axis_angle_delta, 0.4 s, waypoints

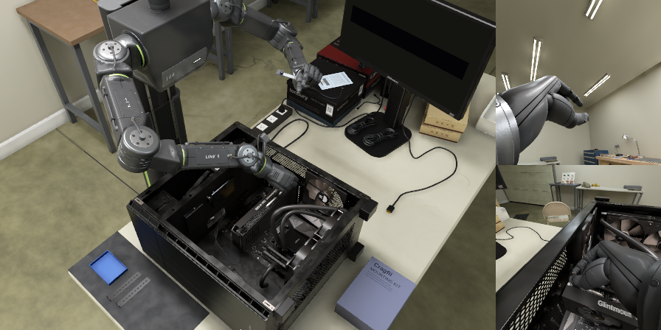R 571 -2 175, -3 62 -79, 100 0 -3, 0, tips 12 31 105, 14 48 106, 5 37 59, -8 34 53, -18 33 48. L 499 115 424, 42 -91 0, -34 -16 -93, 7, tips 13 -26 105, 13 -53 106, 5 -37 62, -8 -34 55, -18 -33 50. Base. Camera 1058 -730 1169, -46 50 -73, 75 66 -2

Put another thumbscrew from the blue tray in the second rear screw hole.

right position: 0.1 1.3 -0.4; thumb: 0.1 0.4 -0.1; index: 0.0 -0.4 -0.1; middle: 0.0 0.0 0.1; ring: 0.0 -0.1 0.1; little: 0.0 0.0 0.0
left position: 0.0 0.0 0.0; gripper: 0.7; thumb: -0.1 0.0 0.0; index: -0.1 0.0 0.0; middle: 0.0 0.0 0.0; ring: 0.0 0.0 0.0; little: 0.0 0.0 -0.1
base: 0.0 0.0 0.0
